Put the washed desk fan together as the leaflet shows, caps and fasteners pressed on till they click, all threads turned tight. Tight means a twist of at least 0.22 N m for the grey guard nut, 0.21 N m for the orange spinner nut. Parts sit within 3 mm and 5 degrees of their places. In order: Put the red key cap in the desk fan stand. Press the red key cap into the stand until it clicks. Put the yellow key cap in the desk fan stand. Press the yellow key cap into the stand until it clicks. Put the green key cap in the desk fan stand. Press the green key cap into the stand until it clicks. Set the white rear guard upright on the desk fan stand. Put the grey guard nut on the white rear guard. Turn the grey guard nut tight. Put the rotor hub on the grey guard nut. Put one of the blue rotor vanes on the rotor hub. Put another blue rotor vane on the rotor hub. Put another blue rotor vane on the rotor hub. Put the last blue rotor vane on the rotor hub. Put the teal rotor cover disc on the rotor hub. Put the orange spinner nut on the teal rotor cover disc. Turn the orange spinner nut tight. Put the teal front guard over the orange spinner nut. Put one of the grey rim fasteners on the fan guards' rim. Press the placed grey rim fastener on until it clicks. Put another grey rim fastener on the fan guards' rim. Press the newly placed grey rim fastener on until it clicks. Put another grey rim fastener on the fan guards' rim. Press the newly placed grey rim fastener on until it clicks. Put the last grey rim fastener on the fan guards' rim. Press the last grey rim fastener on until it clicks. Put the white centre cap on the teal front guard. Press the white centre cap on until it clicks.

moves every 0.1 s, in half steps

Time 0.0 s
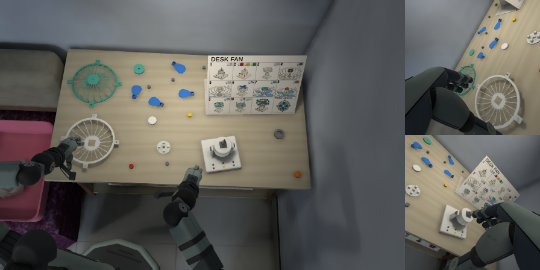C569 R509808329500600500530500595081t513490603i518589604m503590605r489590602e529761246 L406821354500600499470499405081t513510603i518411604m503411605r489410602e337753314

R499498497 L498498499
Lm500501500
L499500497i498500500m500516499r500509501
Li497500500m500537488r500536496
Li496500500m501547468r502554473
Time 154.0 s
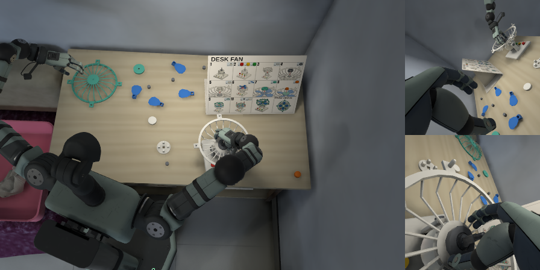C569 R544857384499600502428498570057t512505604i520574605m505574605r491534555e538762327 L396815436539592499408539501052t512493604i520428605m505428605r492466555e329790379

R500502496501446503500
R500506496500476500500
R499506497
hold
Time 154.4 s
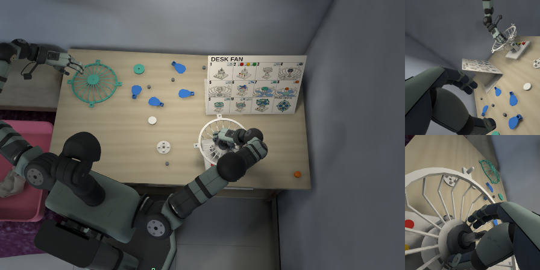C569 R544858384498600502413497550057t512505604i520574605m505574605r491534555e539766330 L396815436539592499408539501052t512493604i520428605m505428605r492466555e329790378

hold
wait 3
R499500497
R499502497
hold
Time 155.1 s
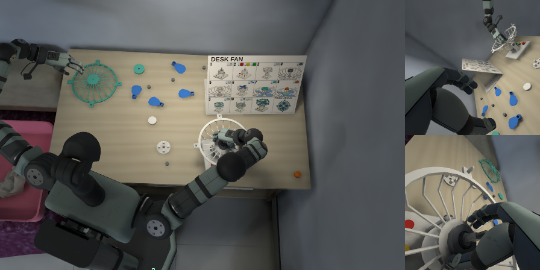C569 R544858384498600502413497550057t512505604i520574605m505574605r491534555e540767330 L396815436539592499408539501052t512493604i520428605m505428605r492466555e329790379

hold
hold
R502498497
R506498494500502500500t500502500i500497500m500498500
Rt500505500i500494500m500495500
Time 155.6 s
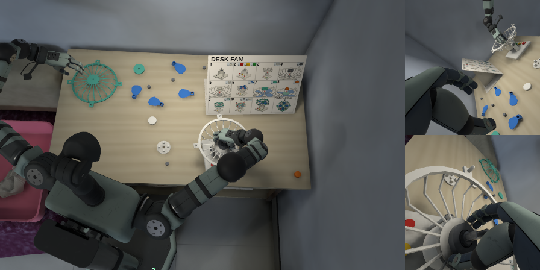C569 R545858383498600501414498551054t513505604i520572605m505573605r491534555e540767330 L396815436539592499408539501052t512493604i520428605m505428605r492466555e329790379

R502498497500502500500t500505500i500494500m500495500
Rt500505500i500494500m500495500
Rt500505500i500495500m500495500
Rt500504500i500495500m500495500
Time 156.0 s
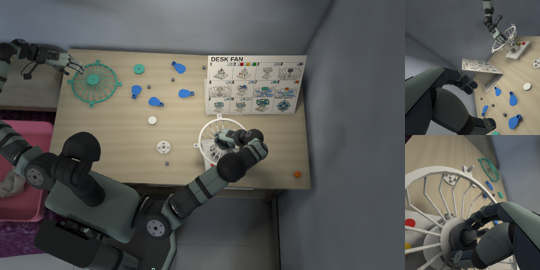C569 R545858384498600501414498551042t513511605i520565605m505567605r491534555e540767329 L396815436539592499408539501052t512493604i520428605m505428605r492466555e329790379

Rt500504500i500495500m501500500
Rt500508499i499497500m500496499r500500499
Rt501518497i499493499m500492498r500500497
Rt502526494i499488498m499487496
Ri499488498
R499500497500504500500t503526493i499486497m500486496r500500498
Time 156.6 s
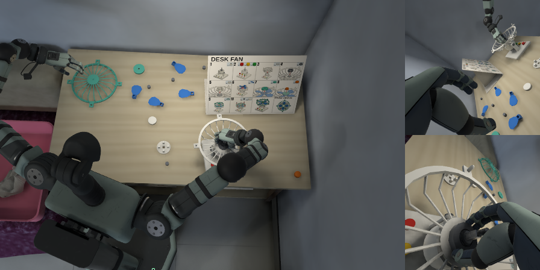C569 R545858383498600501414498551039t512513604i520564605m505566605r491534553e540767329 L396815436539592499408539501052t512493604i520428605m505428605r492466555e329790379

R499500497500512500500t503526494r500500498
R499500497500526500500r500500498
R498502496500536500500r500500498
R498502496500542500500
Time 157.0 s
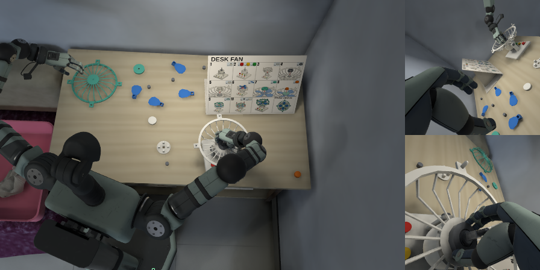C569 R545858384498600502424498565039t511513604i521564605m505565605r491534550e539764327 L396815436539592499408539501052t512493604i520428605m505428605r492466555e329790379

R498502496500544500500r500501498
R498502496500544500500
R498502496500544500500
R498502496500544500500t506526494r500501499
